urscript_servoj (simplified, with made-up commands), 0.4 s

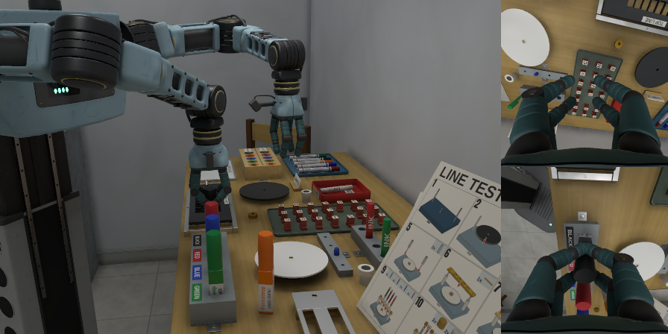R joints 92 -10 -111 86 -86 69 -123, 343 124 135, 0 0 -100, 79 61 0, 0, tips 20 -1 127, 19 5 129, -19 4 129, -19 -3 129. L joints 105 72 -112 112 91 -81 -6, 435 323 216, 1 0 -100, -71 70 0, 26, tips 19 21 131, 19 -21 131, -19 -20 131, -19 20 131. Torso joints 775. Base. Camera 865 -627 487, -47 84 -29, 88 48 -2
right: servoj([1.6078, -0.1695, -1.9327, 1.5027, -1.5064, 1.2055, -2.1403])
right: rq_move(255)
right: set_thumb([0.020, -0.001, 0.127])
right: set_index([0.019, 0.005, 0.129])
right: set_middle([-0.019, 0.004, 0.129])
right: set_ring([-0.019, -0.003, 0.129])
left: servoj([1.8378, 1.2514, -1.9540, 1.9532, 1.5910, -1.4176, -0.0963])
left: rq_move(197)
left: set_thumb([0.019, 0.021, 0.131])
left: set_index([0.019, -0.021, 0.131])
left: set_middle([-0.019, -0.020, 0.131])
left: set_ring([-0.019, 0.020, 0.131])
set_torso([0.775])
set_base([0.000, 0.000, 0.0000])

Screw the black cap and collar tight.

right: servoj([1.6242, -0.1756, -1.9459, 1.5057, -1.4945, 1.1891, -1.0315])
right: set_thumb([0.019, 0.030, 0.100])
right: set_index([0.019, -0.041, 0.076])
right: set_middle([-0.019, -0.041, 0.075])
right: set_ring([-0.019, 0.043, 0.074])
left: servoj([1.8385, 1.2505, -1.9558, 1.9524, 1.5911, -1.4170, -0.0962])
left: rq_move(196)
left: set_middle([-0.019, -0.020, 0.130])
left: set_ring([-0.019, 0.020, 0.130])
set_base([0.000, 0.000, 0.0001])
